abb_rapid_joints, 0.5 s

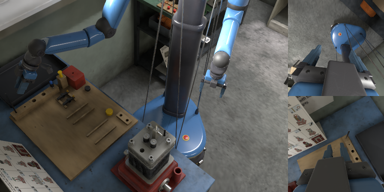R joints 35 23 79 -3 -68 4, 584 -581 1031, 45 -36 -82, -63 -77 0, 28. L joints 1 -44 123 0 -79 -1, 160 216 892, 0 0 -100, 0 -100 0, 94. Torso joints 836. Base. Camera 1188 216 2040, -59 -21 -78, -35 93 2
T_ROB_R: MoveAbsJ [35.1,23.1,79.4,-2.5,-67.5,4.4], vmax, fine, tool0;
T_ROB_R: g_MoveTo 27.6;
T_ROB_L: MoveAbsJ [1.0,-43.9,122.6,0.2,-78.6,-1.1], vmax, fine, tool0;
T_ROB_L: g_MoveTo 94.0;
Set_torso [836.4];
Set_base [0.0,0.0,0.0];

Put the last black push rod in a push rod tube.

T_ROB_R: MoveAbsJ [41.6,35.7,54.1,0.1,-54.8,0.0], vmax, fine, tool0;
T_ROB_L: MoveAbsJ [1.3,-43.9,122.6,0.1,-78.5,-1.4], vmax, fine, tool0;
Set_base [0.0,-0.1,0.0];
